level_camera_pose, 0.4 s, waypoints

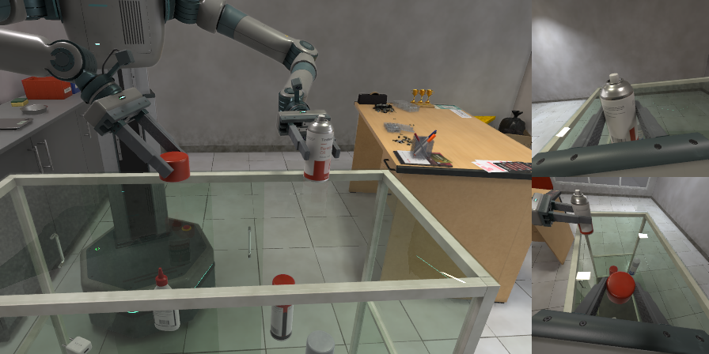R -179 273 643, 69 71 -14, -20 1 -98, 60. L 131 283 744, 21 21 -95, -98 0 -22, 61. Camera 1233, 1 42 91, 100 -2 0
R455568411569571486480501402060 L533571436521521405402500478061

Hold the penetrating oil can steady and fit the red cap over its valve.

R490549424569571486480501402040 L533571436521521404402500478041
